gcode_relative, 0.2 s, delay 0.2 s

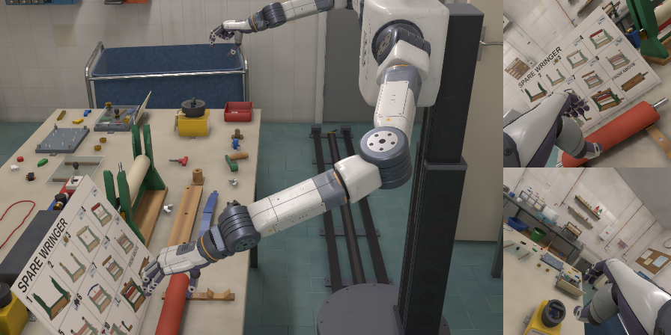R 574 -440 333, 49 -4 -87, 87 -8 50, 52, tips 15 13 124, 24 80 125, 7 80 125, -10 40 66, -22 39 59. L 585 608 105, 26 -1 -97, -97 0 -26, 66, tips 15 -6 125, 21 -87 126, 4 -88 126, -12 -89 122, -27 -90 109. Base. Camera 348 1574 882, 6 -89 -45, -100 -5 -2

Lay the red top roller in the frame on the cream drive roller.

T2 G91 G1 X0.5 Y0.1 Z-0.6 A0.0 B0.0 C0.0 S66.8
